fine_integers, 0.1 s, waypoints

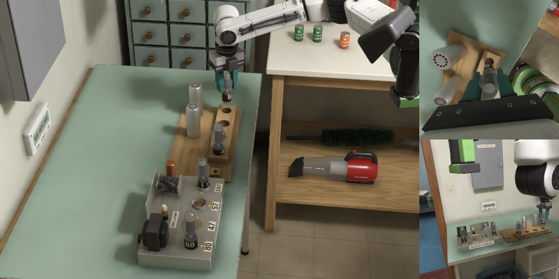R 694 -498 123, 0 0 -100, -95 -31 0, 35. Base. Camera 943 1233 1270, -9 -79 -61, -99 12 -1
69352,-49770,12254,25431,-18436,-36,3548,0,0,0

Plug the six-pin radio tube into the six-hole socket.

69567,-49133,15339,24881,-19192,-52,2581,-45,54,1
